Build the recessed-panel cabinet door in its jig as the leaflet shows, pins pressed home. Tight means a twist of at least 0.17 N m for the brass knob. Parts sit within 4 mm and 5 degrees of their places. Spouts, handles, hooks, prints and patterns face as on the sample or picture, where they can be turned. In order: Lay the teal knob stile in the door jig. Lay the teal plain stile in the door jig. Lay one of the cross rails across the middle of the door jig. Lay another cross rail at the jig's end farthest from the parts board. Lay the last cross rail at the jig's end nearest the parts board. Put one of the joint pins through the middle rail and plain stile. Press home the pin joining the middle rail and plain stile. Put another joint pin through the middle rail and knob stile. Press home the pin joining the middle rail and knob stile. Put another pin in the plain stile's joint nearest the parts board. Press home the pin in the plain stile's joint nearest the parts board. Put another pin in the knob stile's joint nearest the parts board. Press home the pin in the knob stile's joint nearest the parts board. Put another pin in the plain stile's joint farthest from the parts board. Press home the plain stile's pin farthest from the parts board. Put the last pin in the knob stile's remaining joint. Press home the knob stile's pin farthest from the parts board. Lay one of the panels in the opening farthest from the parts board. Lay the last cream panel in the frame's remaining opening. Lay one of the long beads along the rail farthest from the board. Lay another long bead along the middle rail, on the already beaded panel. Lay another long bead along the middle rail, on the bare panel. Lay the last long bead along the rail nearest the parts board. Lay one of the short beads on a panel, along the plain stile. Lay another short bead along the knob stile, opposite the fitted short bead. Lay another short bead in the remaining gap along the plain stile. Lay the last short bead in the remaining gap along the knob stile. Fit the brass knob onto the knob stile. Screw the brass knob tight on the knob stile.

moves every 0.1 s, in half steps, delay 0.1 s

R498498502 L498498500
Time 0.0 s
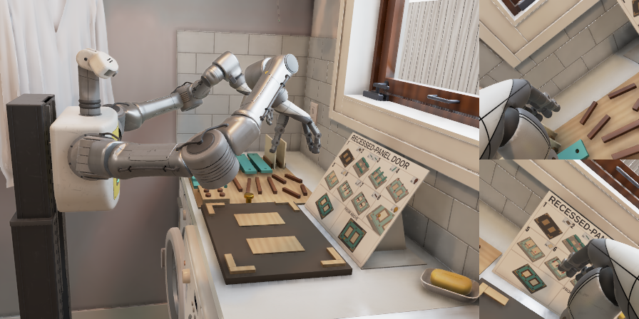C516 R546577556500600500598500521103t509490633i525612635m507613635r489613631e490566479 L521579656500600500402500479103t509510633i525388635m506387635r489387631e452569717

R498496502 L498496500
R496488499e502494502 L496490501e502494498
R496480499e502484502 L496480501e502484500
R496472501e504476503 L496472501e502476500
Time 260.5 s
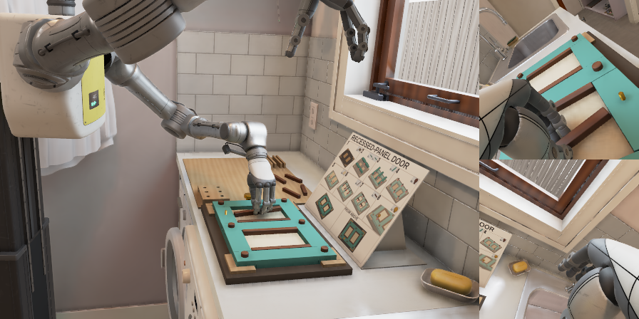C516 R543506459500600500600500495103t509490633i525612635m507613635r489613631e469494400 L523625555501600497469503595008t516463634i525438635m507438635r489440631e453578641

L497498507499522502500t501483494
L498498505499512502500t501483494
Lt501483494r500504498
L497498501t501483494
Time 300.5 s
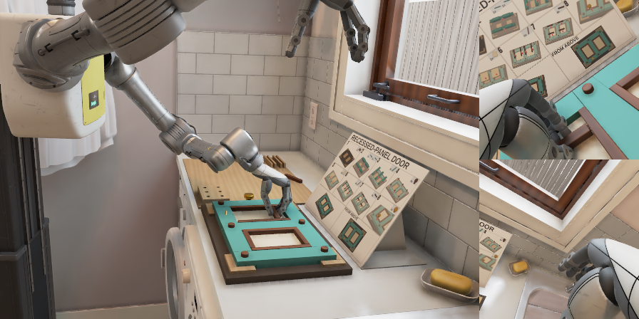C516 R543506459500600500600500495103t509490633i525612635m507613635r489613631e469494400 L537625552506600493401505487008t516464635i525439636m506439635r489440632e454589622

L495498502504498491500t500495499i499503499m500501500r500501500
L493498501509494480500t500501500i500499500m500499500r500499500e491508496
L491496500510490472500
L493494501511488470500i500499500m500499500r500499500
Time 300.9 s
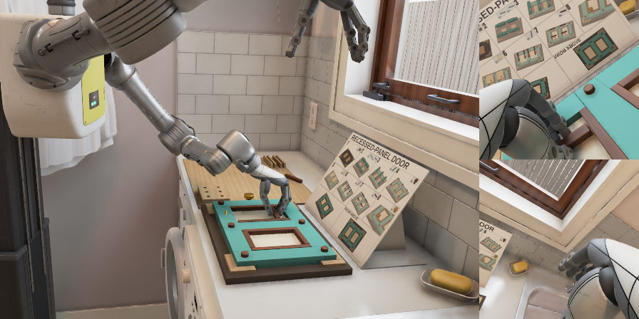C516 R543506459500600500600500495103t509490633i525612635m507613635r489613631e469494400 L537625552513599497402513486010t516465635i525438636m506438635r488439632e452590622

L498496504511490474500t500500499i500499500m500499500r500499500
L506498505509492480500t500502500i500497500m500497500r500497500
L515498507506496487500t499505500i500493500m500494500r500492500
L521500507t499504500
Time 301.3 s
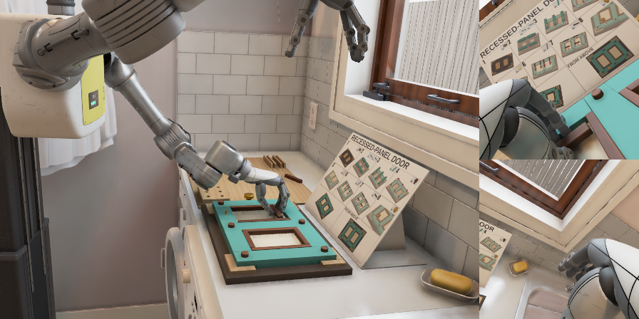C516 R543506459500600500600500495103t509490633i525612635m507613635r489613631e469494400 L538624553532595506408532480013t516466635i525436636m506437635r488437632e449593619

L523500508500500500500t500502500i500497500r500496500
L520500509t500500499e518490499
L511500505e513492501
hold
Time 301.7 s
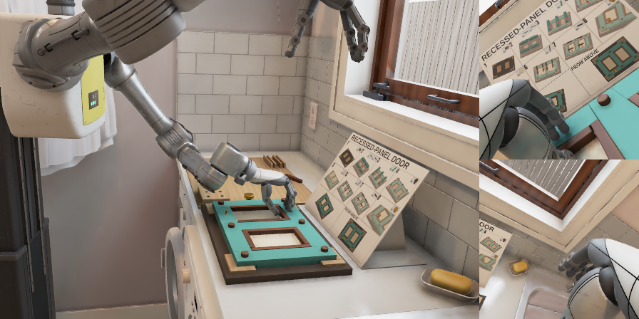C516 R543506459500600500600500495103t509490633i525612635m507613635r489613631e469494400 L543624554533594507408534480021t515469634i525431636m506431635r488431632e452591619

Lt500499500
hold
Lt500498500
L491498500
L483494499
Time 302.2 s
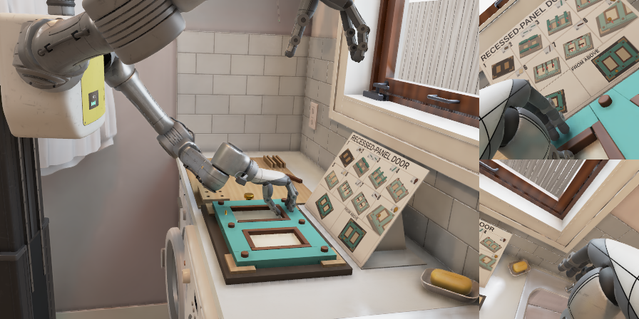C516 R543506459500600500600500495103t509490633i525612635m507613635r489613631e469494400 L543624554533594507408534480021t515469634i525431636m506431635r488431632e452591619

L483474499
L489456504500498500500
L500458524498494504500
L510472551498488510500e512484517
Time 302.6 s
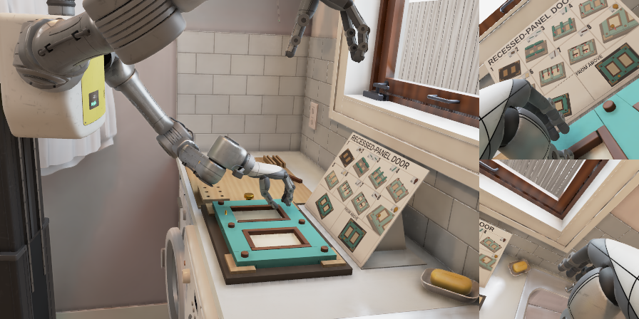C516 R543506459500600500600500495103t509490633i525612635m507613635r489613631e469494400 L540618555533594507408534479020t516468634i525431636m506431635r488431632e452591619

L517484575496480514500e511482525
L521494595495476515500e507482527
L524498603494474517500e506482527
L523496605493472516500e506482525
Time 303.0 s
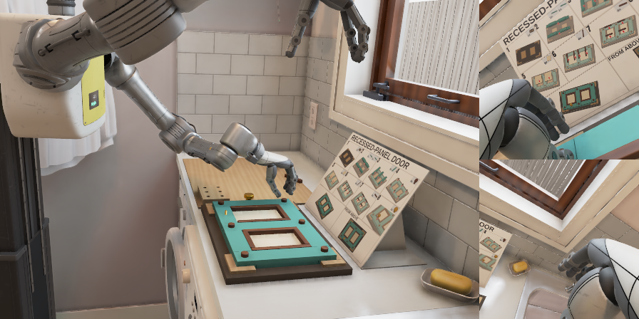C516 R543506459500600500600500495103t509490633i525612635m507613635r489613631e469494400 L544616572521597508409523464020t516468634i525431636m506431635r488431632e453588625

L521496604493474516500e506482527
L521498604493478515500e507480529
L524498603495482511500e503478532
L523498605497486507500e500476533
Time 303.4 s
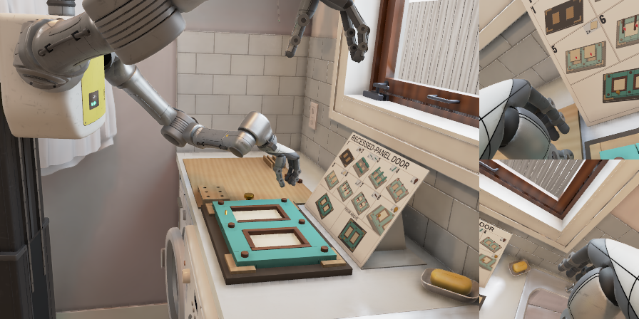C516 R543506459500600500600500495103t509490633i525612635m507613635r489613631e469494400 L549616594508600505416509447020t516468634i525431636m506431635r488431632e454584631

L521496604496490505500e497476536
L519498603497494503500e496476538
L518498602e494474539
L519496603e494474537
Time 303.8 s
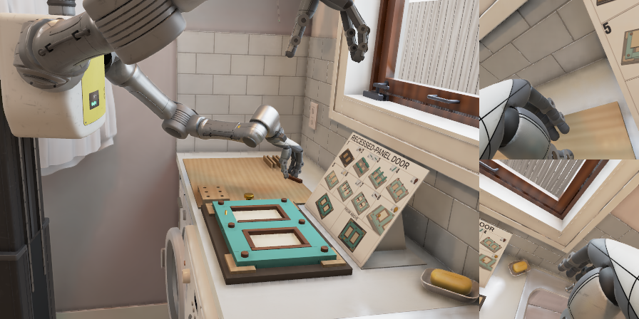C516 R543506459500600500600500495103t509490633i525612635m507613635r489613631e469494400 L554616617504600502419504442020t516468634i525431636m506431635r488431632e452579640

L519498603e496474533
L519498603e499472530
L520496601e502472525
L517500598e505476518
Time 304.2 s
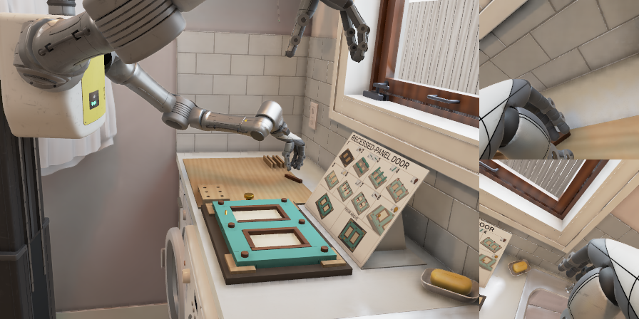C516 R543506459500600500600500495103t509490633i525612635m507613635r489613631e469494400 L559616640504600503419504442020t516468634i525431636m506431635r488431632e451573648

L515516579e507486508
L510532555e508498497
L503536528e507506490
L499528508
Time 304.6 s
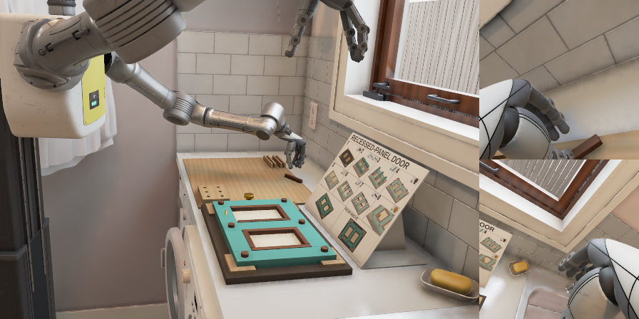C516 R543506459500600500600500495103t509490633i525612635m507613635r489613631e469494400 L563621655504600502419504442020t516468634i525431636m506431635r488431632e451570651

L498514499
hold
hold
L496498498
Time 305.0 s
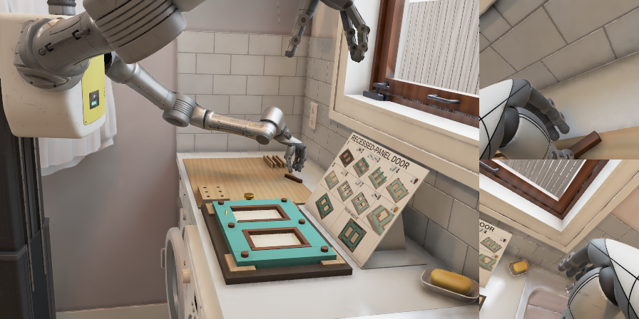C516 R543506459500600500600500495103t509490633i525612635m507613635r489613631e469494400 L563624656504600503419505442020t516468634i525431636m506431635r488431632e451571650

L496500498
L498510499
L499520497
L500526496
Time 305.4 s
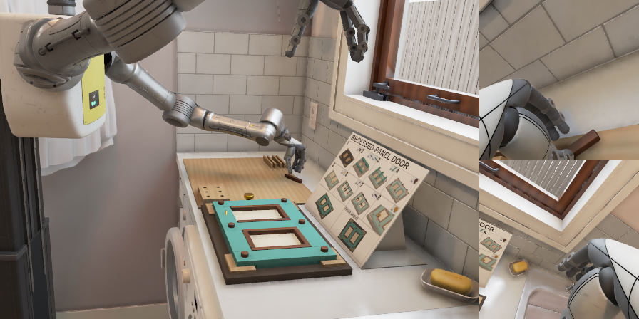C516 R543506459500600500600500495103t509490633i525612635m507613635r489613631e469494400 L563625655504600503419505442020t516468634i525431636m506431635r488431632e451571650

L499528497502498501500
L496522498
L496516500
L497508501
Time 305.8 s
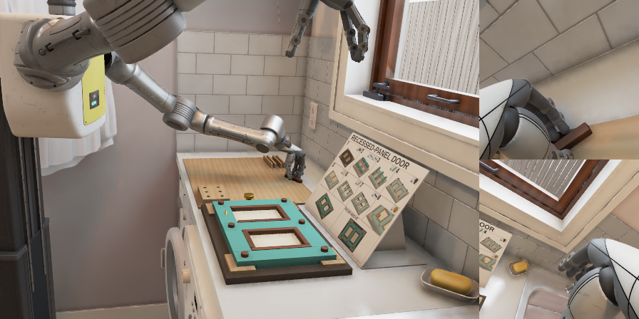C516 R543506459500600500600500495103t509490633i525612635m507613635r489613631e469494400 L563631655504600504419505441020t516468634i525431636m506431635r488431632e451573647

hold
hold
Lt500500501
Li500504500m500502500r500503500
Lt501496501i500507500m500505500r500506500
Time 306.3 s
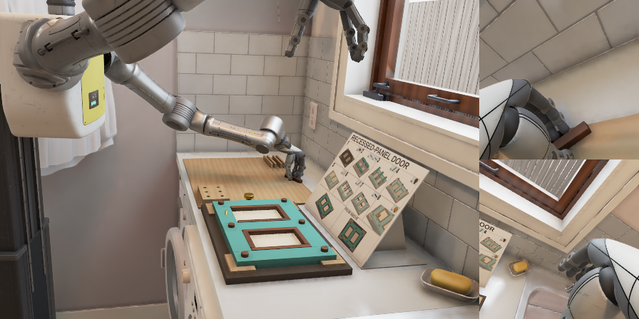C516 R543506459500600500600500495103t509490633i525612635m507613635r489613631e469494400 L563631655504600504419505441020t516468634i525431636m506431635r488431632e451574647

Lt501494500i500507500m500505500r500506500
Lt501493500i500507500m500505500r500506499
Lt501492499i500507499m500505499r500506499
Lt501497499i499502499m500505500r500506500
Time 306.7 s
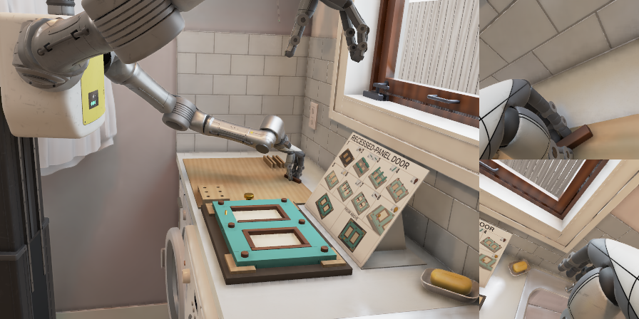C516 R543506459500600500600500495103t509490633i525612635m507613635r489613631e469494400 L563631655504600503419505441011t516465635i526439637m506437636r488438632e451574647

Lm500505500r501500500
Lt501489497i499506498m500501499r500502499
Lt502481495i499510497m500501498r500503499
Lt503476493i498513496m500503498r500503499
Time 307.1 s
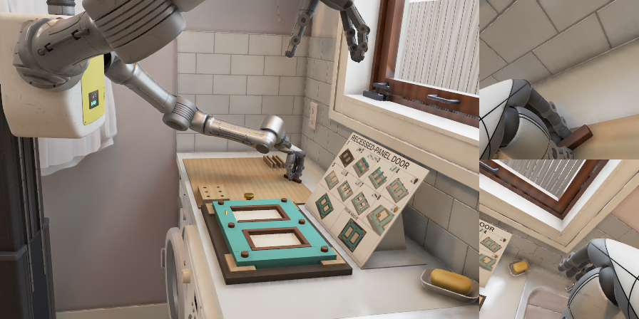C516 R543506459500600500600500495103t509490633i525612635m507613635r489613631e469494400 L563631655504600503419505441010t516466635i525440636m507440636r489440631e452574647

Lt503477493m500504498
Lt502478493r500504498
Lt502478493
Lt502478493r500503499
Lt502478493
L497500501t502478493
L496482500t502478493
L494460495t502479493r500504498
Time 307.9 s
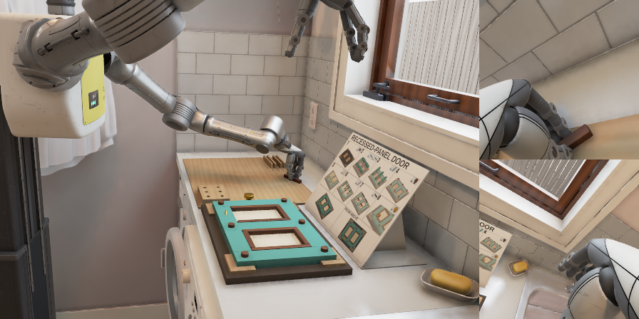C516 R543506459500600500600500495103t509490633i525612635m507613635r489613631e469494400 L563631655504600503419505441008t516464635i525440636m507439635r489440632e451574647

L486436472t502479493
L474428445500504500500t502479493e492488518
L463440422500514500500t502479493r500503499
L459460411500526500500t502479493
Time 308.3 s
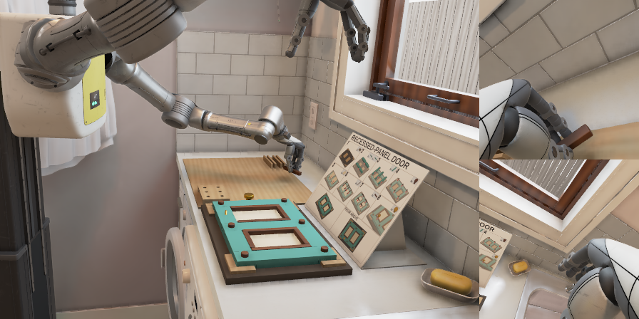C516 R543506459500600500600500495103t509490633i525612635m507613635r489613631e469494400 L560620649504600504419506442008t516464635i525440636m507439635r489440631e449572650

L460480409499534502500t502479493
L461494412499536502500t502479493
L462500415499538502500t502479493e485502509
L462500415499538502500t502479493e487500509
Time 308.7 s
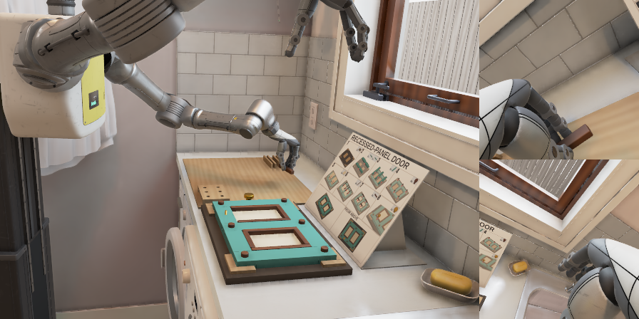C516 R543506459500600500600500495103t509490633i525612635m507613635r489613631e469494400 L552614629505600503408506462008t516464635i525440636m507439635r488440631e444573653

L460500414499538502500t502479493e491500505
L460500414499538502500t502479493
L460500414497540501500t502479493
L461500412497540501500t502479493
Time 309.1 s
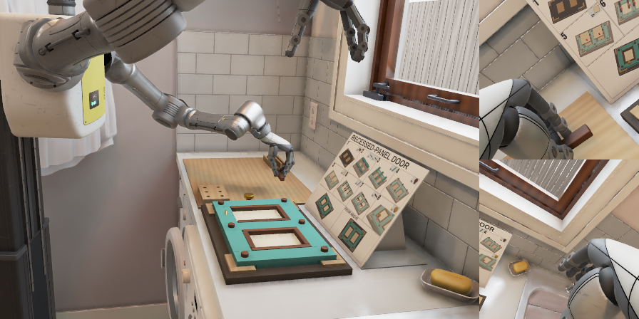C516 R543506459500600500600500495103t509490633i525612635m507613635r489613631e469494400 L544615611505600502401505489008t516464635i525440636m507439635r488440631e441574655

L461500412499538502500t501479493
L459500411499538502500t501479493
L459500407497536501500t501479493
L457498402498534499500t501479493e519506482
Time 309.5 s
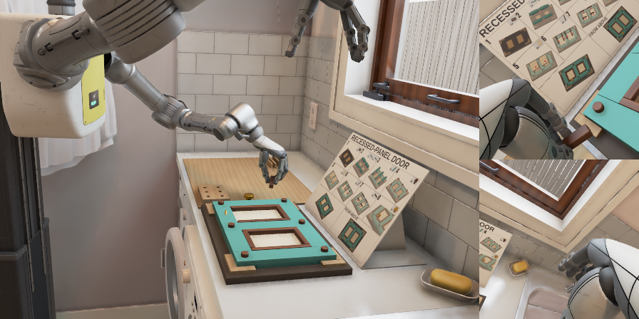C516 R543506459500600500600500495103t509490633i525612635m507613635r489613631e469494400 L536615592505600501402505518008t516464635i525440636m507439635r488440631e441575654

L455498401500528500500t501479493e523510473
L454498398499520502500t501479493e524522461
L454500398499512502500t501479493e523532449
L455500401t501479493e522536442
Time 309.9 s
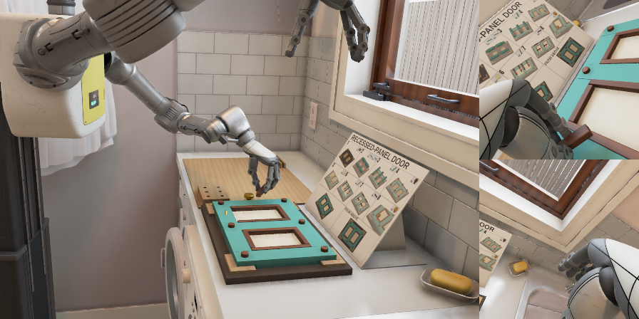C516 R543506459500600500600500495103t509490633i525612635m507613635r489613631e469494400 L527615570505600499407505538008t516464635i525440636m507439635r488440631e445578648

L461502412t501479493e518534440
L466508425t501479493e511530446
L477518454t501479493
L490524484t501479493
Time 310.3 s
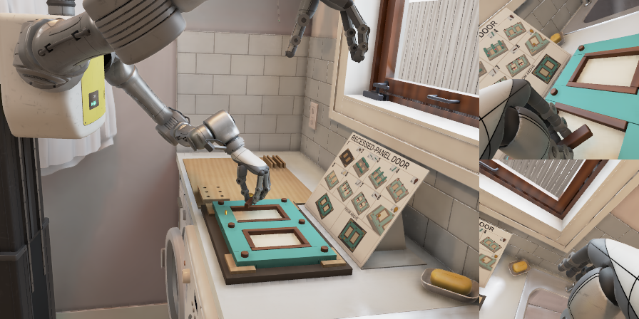C516 R543506459500600500600500495103t509490633i525612635m507613635r489613631e469494400 L518616550505600499408505539008t516464635i525440636m507439635r488440631e448585635

L496516498t501479493
L498504504498502499500t501479493
L498500504t501479493
Lt501479493
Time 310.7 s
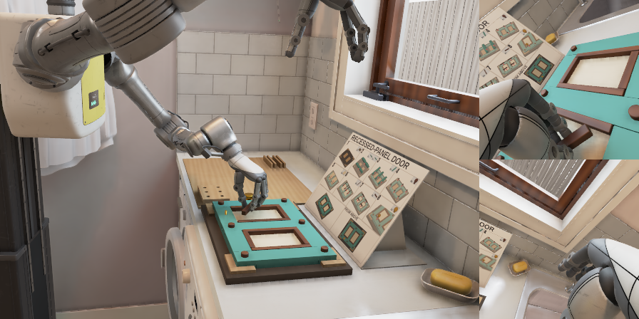C516 R543506459500600500600500495103t509490633i525612635m507613635r489613631e469494400 L517619548505600499408505540008t516464635i525440636m507439635r488440631e447587633

L497500501t501479493
L499512502497500501500t501479493
L501524503494500504500t501479493
L499524502495490502500t501479493
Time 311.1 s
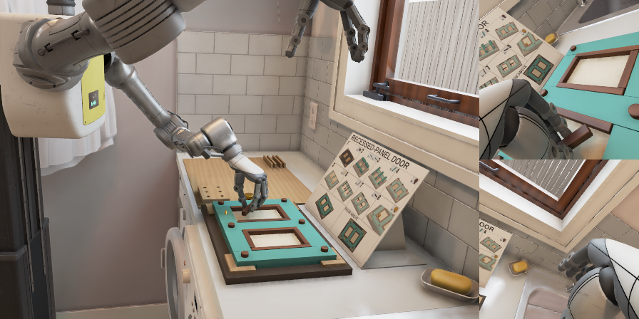C516 R543506459500600500600500495103t509490633i525612635m507613635r489613631e469494400 L517621548504600498409505540008t516464635i525440636m507439635r488440631e446588634

L497516503498478499500t501479493
L493508501500470500500t501479493
L490502498500464500500t500479493
L490500498501462498500t500479493
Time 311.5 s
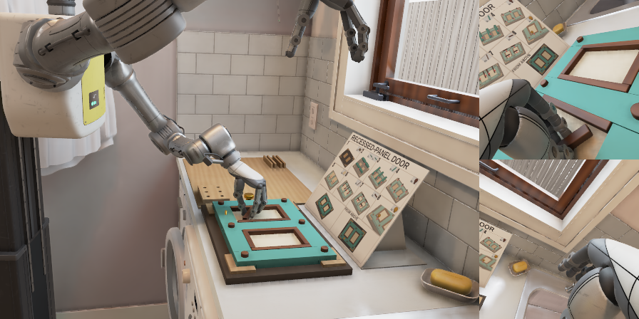C516 R543506459500600500600500495103t509490633i525612635m507613635r489613631e469494400 L517625548503600496404504527008t516464635i525440636m507439635r488440631e442592629

L489500500500462500500t500479493e493524457
L491500500500462500500t500479493
L491500500502464501500t500479493
L491500500503470499500t500479493
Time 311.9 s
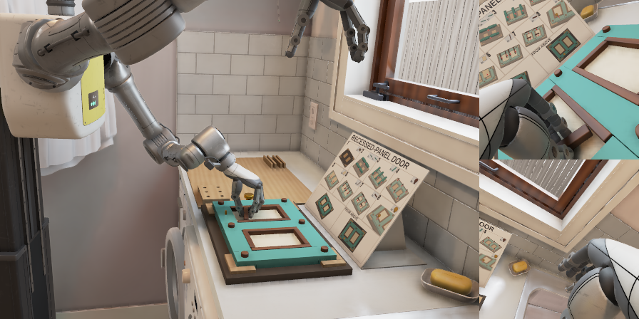C516 R543506459500600500600500495103t509490633i525612635m507613635r489613631e469494400 L515625547504600497400504498008t516464635i525440636m507439635r488440631e440598620

L493500501501476498500t500479493
L496500500500488500500t500479493
Lt500479493
L497498501500500500500t500479493
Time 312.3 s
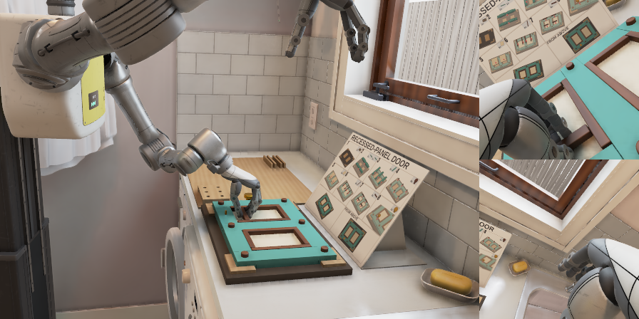C516 R543506459500600500600500495103t509490633i525612635m507613635r489613631e469494400 L514625547505600498402505481008t516464635i525440636m507439635r488440631e438601613

Lt500479493
L497498501499500502500t500484496i498509497m499503499
L501498498500500511500t500495499i500503499m500501500r500501500
L502496496498498519500t500501500i500499500m500499500r500499500
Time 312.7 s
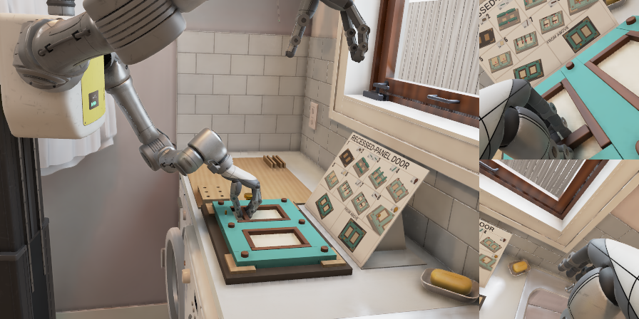C516 R543506459500600500600500495103t509490633i525612635m507613635r489613631e469494400 L514625547504600498402504481008t516464635i525440636m507439635r488440631e438601613

L502496495497498527500
L503496493495498531500i500499500m500499500r500499500
L504494491494498532500t500500499i500499500m500499500r500498500e539484472
L501494492495498531500t500502500i500497500m500497500r500497500e537482475
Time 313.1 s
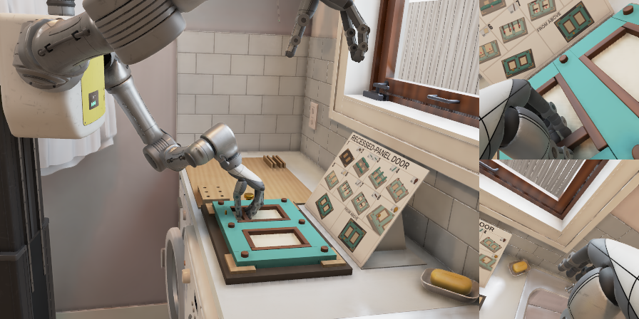C516 R543506459500600500600500495103t509490633i525612635m507613635r489613631e469494400 L515625546485599496403485480012t516467635i525438637m507438635r488439632e443600607

L494496493496500524500t499505499i500492499m500493500r500492500e527486484
L485496495497500516500t499503499i499493499e518490495
L479496497t500500499m500496500e511494505
L477498498i500499500e504496511
